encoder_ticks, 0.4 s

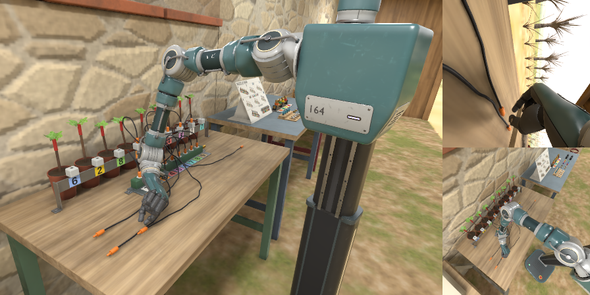R joints 41 84 -112 81 22 53 -38, 310 -406 42, 73 17 -67, -20 98 3, 0, tips 15 36 124, 16 57 125, 6 44 74, -10 41 66, -22 39 60. Torso joints 830. Base. Camera 653 213 558, -68 -63 -37, -70 72 6
2518,2998,773,2973,2294,2648,1618,0,15,36,124,16,57,125,6,44,74,-10,41,66,-22,39,60,830,0,0,2048

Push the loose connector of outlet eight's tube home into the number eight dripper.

2490,2958,773,2930,2326,2660,1592,0,16,39,123,17,54,125,6,44,74,-10,41,65,-21,40,59,830,0,0,2048
